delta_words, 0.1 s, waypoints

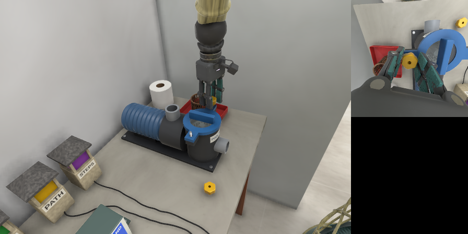R 77 406 595, 0 100 0, -75 0 -66, 37. Base. Camera 596, -7 62 78, 99 11 0

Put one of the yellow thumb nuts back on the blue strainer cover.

R up 1 ccw 1 open 14 B500500500
